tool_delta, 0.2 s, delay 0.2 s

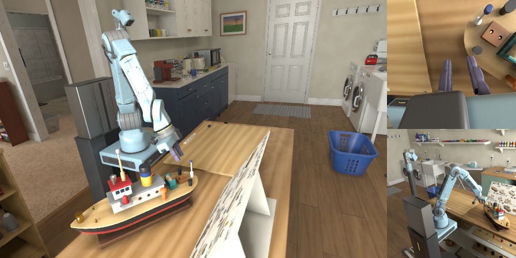R -79 407 731, 42 90 -11, -29 2 -96, 25. Base. Camera 1390, -2 39 92, 100 6 0

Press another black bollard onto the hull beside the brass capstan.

R500433492491483523500 B500500500
